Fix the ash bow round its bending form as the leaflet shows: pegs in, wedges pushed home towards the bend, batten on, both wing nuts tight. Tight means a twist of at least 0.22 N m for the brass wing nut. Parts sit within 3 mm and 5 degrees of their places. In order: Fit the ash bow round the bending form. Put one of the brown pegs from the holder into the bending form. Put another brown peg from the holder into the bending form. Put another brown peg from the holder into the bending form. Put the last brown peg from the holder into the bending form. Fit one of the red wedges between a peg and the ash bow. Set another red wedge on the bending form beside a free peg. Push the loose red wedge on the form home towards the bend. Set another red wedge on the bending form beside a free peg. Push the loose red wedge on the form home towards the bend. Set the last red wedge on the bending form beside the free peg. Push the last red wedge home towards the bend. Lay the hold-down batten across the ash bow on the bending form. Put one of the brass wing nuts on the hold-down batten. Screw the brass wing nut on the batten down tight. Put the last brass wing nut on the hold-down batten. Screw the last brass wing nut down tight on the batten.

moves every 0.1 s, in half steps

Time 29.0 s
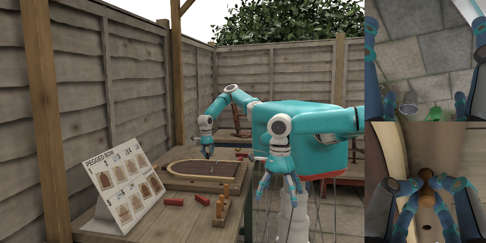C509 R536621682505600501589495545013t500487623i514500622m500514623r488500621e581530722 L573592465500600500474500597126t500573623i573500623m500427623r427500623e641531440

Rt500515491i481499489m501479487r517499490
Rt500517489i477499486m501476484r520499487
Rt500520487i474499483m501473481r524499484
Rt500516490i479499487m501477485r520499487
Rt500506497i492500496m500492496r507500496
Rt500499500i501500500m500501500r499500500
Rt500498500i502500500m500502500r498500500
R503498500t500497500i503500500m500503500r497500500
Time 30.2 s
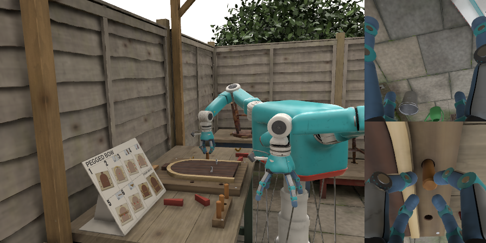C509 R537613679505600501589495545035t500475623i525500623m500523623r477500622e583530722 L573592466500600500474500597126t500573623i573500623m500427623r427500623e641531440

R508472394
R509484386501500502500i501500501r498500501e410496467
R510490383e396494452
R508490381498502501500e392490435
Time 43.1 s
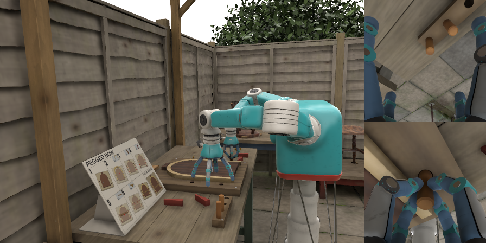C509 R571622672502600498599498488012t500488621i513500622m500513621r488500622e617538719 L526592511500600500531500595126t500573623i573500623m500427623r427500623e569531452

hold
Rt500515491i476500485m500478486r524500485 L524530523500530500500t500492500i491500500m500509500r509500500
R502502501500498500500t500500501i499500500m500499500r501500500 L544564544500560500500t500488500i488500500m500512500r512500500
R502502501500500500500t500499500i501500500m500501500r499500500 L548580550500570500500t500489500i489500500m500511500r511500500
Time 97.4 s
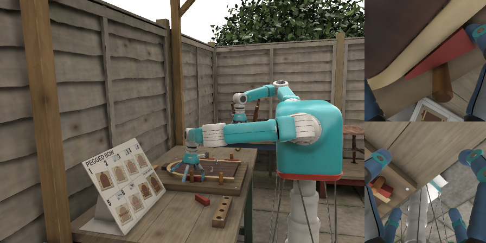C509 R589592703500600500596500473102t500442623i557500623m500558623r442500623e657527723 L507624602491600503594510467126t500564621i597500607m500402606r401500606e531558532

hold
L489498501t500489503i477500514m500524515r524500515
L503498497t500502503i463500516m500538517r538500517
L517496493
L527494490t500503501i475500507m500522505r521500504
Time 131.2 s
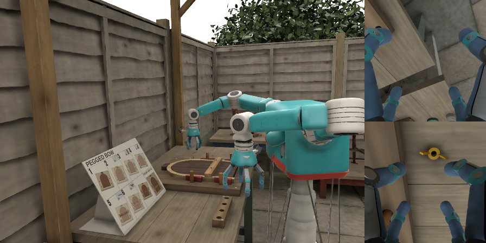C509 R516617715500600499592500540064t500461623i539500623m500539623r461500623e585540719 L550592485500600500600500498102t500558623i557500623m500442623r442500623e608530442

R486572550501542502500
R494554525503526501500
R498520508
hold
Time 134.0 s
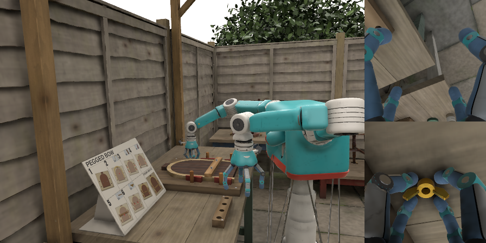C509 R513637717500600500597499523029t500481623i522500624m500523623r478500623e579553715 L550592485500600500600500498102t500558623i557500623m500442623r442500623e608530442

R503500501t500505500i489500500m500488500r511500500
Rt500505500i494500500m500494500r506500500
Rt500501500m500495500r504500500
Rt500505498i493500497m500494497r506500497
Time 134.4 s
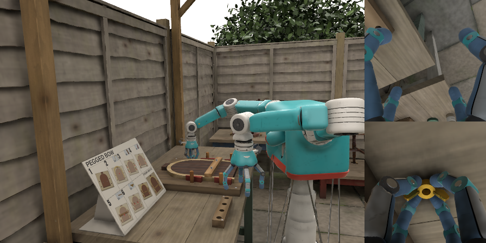C509 R513637717500600501597500523019t500485624i517500624m500517624r484500624e579553715 L550592485500600500600500498102t500558623i557500623m500442623r442500623e608530442

Rt500509495i487500493m500488493r512500493
R502496499t500512493i482500490m500483490r516500490
R502468496498490501500t500511494r515500491
R505438488498478501500t500508496i485500492m500486493r511500494e512460509 Le498500501
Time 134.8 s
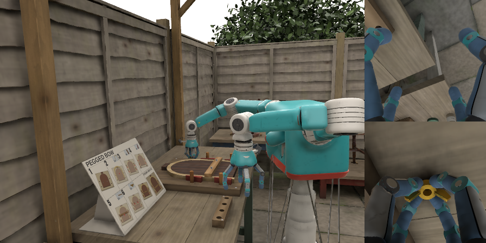C509 R513633717500600500596500528016t500487622i516500623m500516623r487500622e580551715 L549592485500600500600500498102t500558623i557500623m500442623r442500623e608530442

R511420463500464500500t500506497i488500494m500488494r508500496
R515420435500452500500
R521436413500446500500
R525456401500444500500
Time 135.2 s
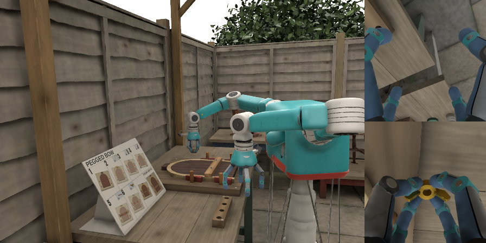C509 R517619702500600500580500560017t500487622i516500623m500517623r486500622e583541717 L550592485500600500600500498102t500558623i557500623m500442623r442500623e608530442

R526470394500444500500
R525478392500446500500
R527482391500446500500
R527486391500446500500e475486478
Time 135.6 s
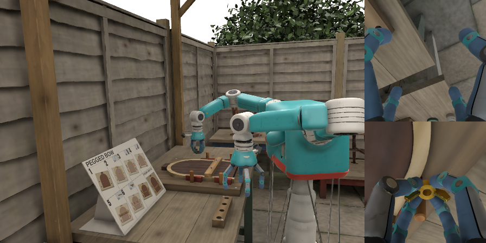C509 R522615679500600500549500587017t500487622i516500623m500517623r486500622e582538715 L550592485500600500600500498102t500558623i557500623m500442623r442500623e608530442

R527484391500446500500
R527484391500446500500
R527484391500446500500
R527486391500450500500
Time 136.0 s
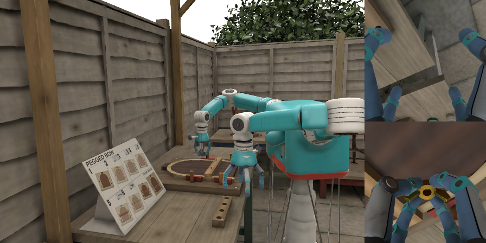C509 R527612656500600500512500599017t500487622i516500623m500517623r486500622e574536709 L550592485500600500600500498102t500558623i557500623m500442623r442500623e608530442

R526486390500470500500
R526486390i487500493m501488494
R527486391499500498500m501488494e453490432
R528492393m501488494r508500496
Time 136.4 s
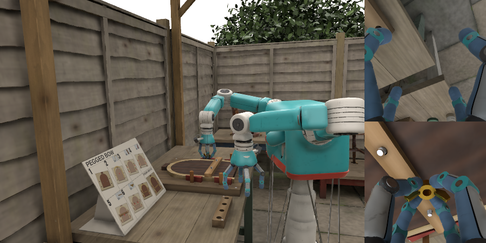C509 R533609632500600500503500600017t500487622i516500623m500517623r486500622e564535696 L550592485500600500600500498102t500558623i557500623m500442623r442500623e608530442

R525504404m501488494
R519514422m502488494
R511510456m502488494
R505502485m502488494
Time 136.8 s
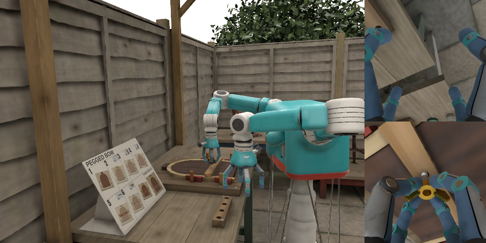C509 R536612619500600500503500600017t500486622i516500623m500517623r486500622e558537684 L549592485500600500600500498102t500558623i557500623m500442623r442500623e608530442

Rm502488494
Rm502488494
Rm502488494r508500497
Rm502488494
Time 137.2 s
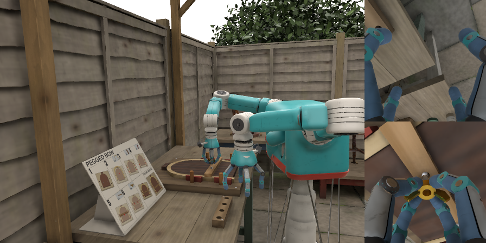C509 R536612619500600500503500600017t500486622i516500623m500517623r486500623e558537684 L549592485500600500600500498102t500558623i557500623m500442623r442500623e608530442

R502504499500500504500m502488494
R500514496500500507500m502488494
R499516494500500507500m502488494
R500512496m502488494
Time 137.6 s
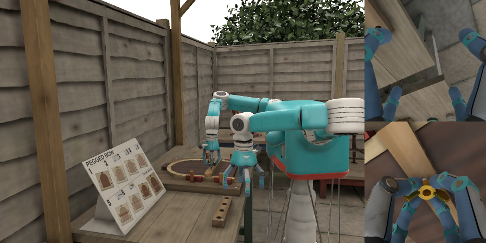C509 R535615618496600500503500600017t500486622i516500623m500517623r486500623e557538684 L549592485500600500600500498102t500558623i557500623m500442623r442500623e608530442

R502508499m502488494
R503506501m502488494
R503506501m502488494
R500504500m502488494
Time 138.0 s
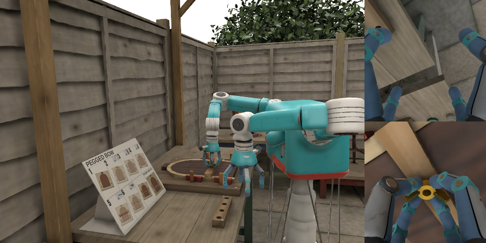C509 R536617618496600500503500600017t500486622i516500623m500517623r486500623e557539684 L550592485500600500600500498102t500558623i557500623m500442623r442500623e608530442

Rm502488494
R500498500i487500494m502487494r510500496
Rt500508496i485501492m502485492r511501494
Rt500509496i484501492m502484492r513501494
Rt500509495i483501491m502483491r514501493
R500498500499520503500m502483491r513501493
R498500501496558505500m502483491r513501493
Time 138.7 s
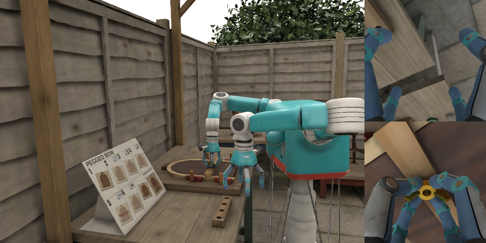C509 R536617618496600500508501600016t500487622i516500623m500517623r486500622e557539683 L550592485500600500600500498102t500558623i557500623m500442623r442500623e608530442

R498500501496584505500i483501491m502483492
R498500501498594504500t500508496i485501492m502485492r511501495
R497500502499596503500t500509496i483501491m502483492r512501494e497496490
R498500504500596500500i483501491m502483492r512501494
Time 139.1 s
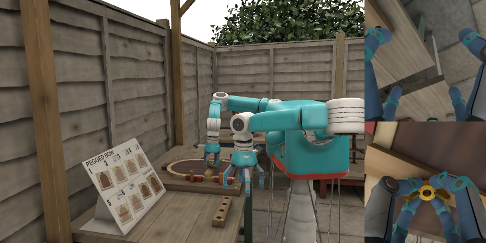C509 R535617618493600502567503574016t500487622i516500623m500517622r486500622e556539683 L550592485500600500600500498102t500558623i557500623m500442623r442500623e608530442

R498500504500594500500i483501491m502483492r512501494
R498500504500594500500i483501491m502483491r513501494
R499500505500574500500i483501491m502483491r513501494
R500500504500538500500i483501491m502483491r513501494
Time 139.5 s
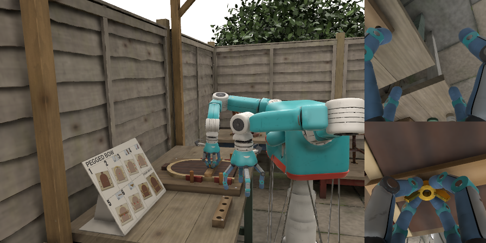C509 R535617618496600505598503520016t500487622i515500623m500517623r486500622e556539681 L550592485500600500600500498102t500558623i557500623m500442623r442500623e608530442

Ri483501491m502483491r513501493
Ri483501491m502483491r513501493
Ri483501491m502483491r513501493
R501498506501500497500t500505498i491500496m501491496r507500497
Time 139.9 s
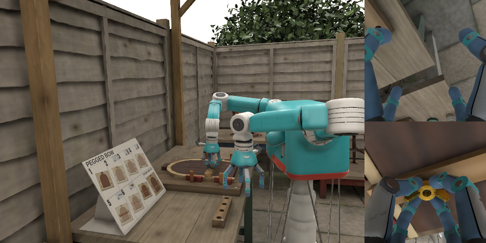C509 R535617618496600505599503515017t500487623i515500623m500517623r486500622e556539681 L550592485500600500600500498102t500558623i557500623m500442623r442500623e608530442

R502496508497500495500t500499500i499500500m500499500r500500501
R503492512501500495500t500499500i501500500m500501500r499500500
R502488515511500498500t500498500i503500500m500503500r498500500e499482491
R502484515519500500500t500497500i505500500m500504500r499500499
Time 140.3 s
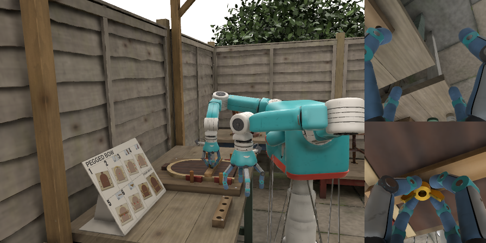C509 R535616620498600509599500514021t500485623i517500623m500519623r477500625e556538681 L549592485500600500600500498102t500558623i557500623m500442623r442500623e608530442

R501480518522498501500t500491500i509500500m500508500r497500498
R501478521523498503500t500483500i516500500m500518500r490500497
R501478521523498503500t500477500i523500500m500528498r483500495
R500478519523500503500t500474500i527500500m500531498r477500494
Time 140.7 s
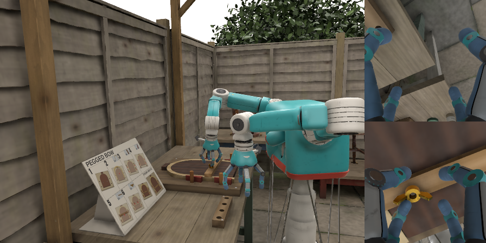C509 R535612624497597524599500514061t500465623i535500623m500539623r461500623e555534676 L550592485500600500600500498102t500558623i557500623m500442623r442500623e608530442

R498480517521500504500t500473500i529500500m500528499r470500495
R498482517515500503500t500473500i529500500m500525501r473500500
R499486522510498501500t500476500i525500500m500520501r479500502
R490490522i516500499
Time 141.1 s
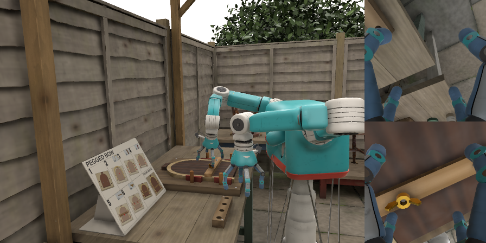C509 R534609628495594534599500515125t500432624i569500624m500570623r429500622e555531674 L550592485500600500600500498102t500558623i557500623m500442623r442500623e608530442

R472494519502494499500t500492499
R465498519500490500500
R469498525500490500500
R478498534501492502500r502500501
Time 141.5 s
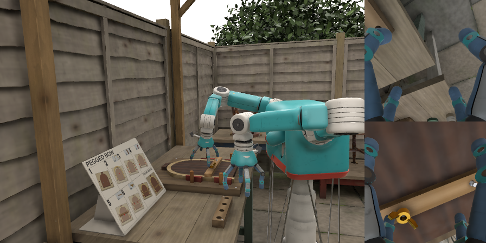C509 R527609633493594533598499521126t500427623i572500623m500573623r424500621e556531677 L550592485500600500600500498102t500558623i557500623m500442623r442500623e608530442

R492498537501492502500r504500502
R506498534500490500500r506500503
R519500528500490500500r507500503
R530500519500490500500r508500504
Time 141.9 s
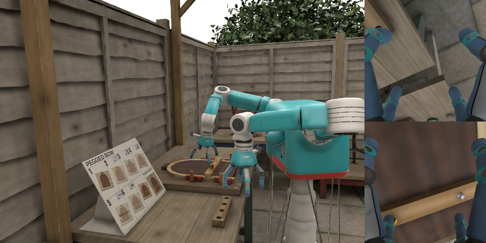C509 R528609639490594533596500528126t500427623i572500623m500573623r425500622e559531683 L549592485500600500600500498102t500558623i557500623m500442623r442500623e608530442

R536498506500490500500r508500503
R533498490500490500500r506500502
R527498475500490500500
R518498464502490499500r499500499
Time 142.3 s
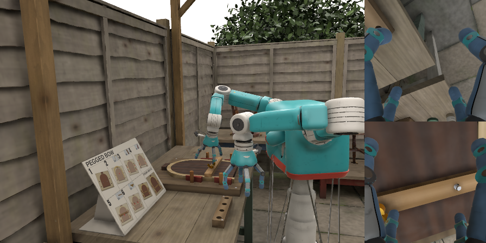C509 R534609637488594532594500534126t500427623i572500623m500573623r435500626e559530684 L550592485500600500600500498102t500558623i557500623m500442623r442500623e608530442

R504498460502488499500r496500499
R490498459500488500500r493500498
R477498465500490500500r492500497
R467498475500490500500r491500496
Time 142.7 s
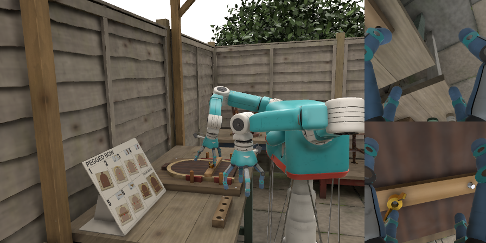C509 R532609629486594532591499542126t500427623i572500623m500573623r432500625e556531678 L550592485500600500600500498102t500558623i557500623m500442623r442500623e608530442

R458496488498492501500r491500496
R455496503498492501500r492500497e500498496
R462498518499492503500
R472498528501492502500
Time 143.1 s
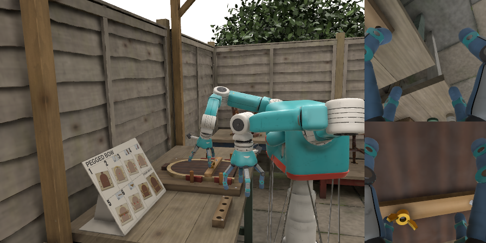C509 R523609630484594530588500548126t500427623i572500623m500573623r420500620e556531676 L550592485500600500600500498102t500558623i557500623m500442623r442500623e608531442

R485498534501492502500r503500502
R500498535500490500500r506500503
R515498533500490500500r509500504
R528498523500490500500r510500504
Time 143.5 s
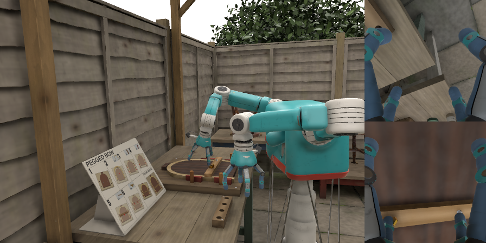C509 R523609637482594529584500554126t500427623i572500623m500573623r423500621e558531683 L549592485500600500600500498102t500558623i557500623m500442623r442500623e608530442

R537500511500490500500r509500504
R537500497502488499500r506500502
R533498481502488499500
R523498468500490500500
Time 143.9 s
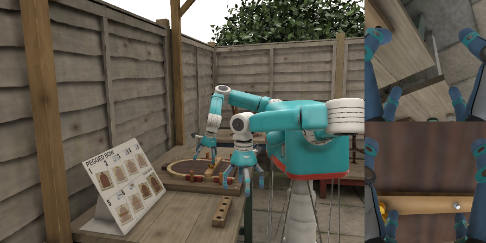C509 R530609635479594527580500560126t500427623i572500623m500573623r434500625e559530685 L549592485500600500600500498102t500558623i557500623m500442623r442500623e608530442

R512498461500490500500r496500499
R499498459500490500500r494500498
R484498461500490500500r492500497
R472498468500490500500r491500497
